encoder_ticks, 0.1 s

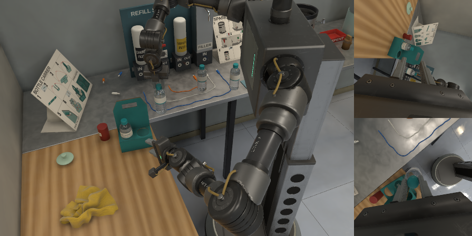R joints 102 22 -123 104 -73 3 86, 496 -253 255, -2 -23 -97, -99 10 0, 30. L joints 61 60 -104 122 11 -16 -29, 503 169 281, 60 -71 -37, 24 -29 93, 36. Torso joints 929. Base. Camera 359 988 1144, 4 -75 -66, -100 0 -5
3204,2297,644,3237,1221,2077,3022,30,2747,2731,868,3436,2177,1866,1722,36,929,0,0,2048

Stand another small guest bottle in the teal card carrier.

3207,2191,660,3205,1227,2111,3071,24,2748,2732,868,3439,2176,1864,1722,36,928,0,0,2048
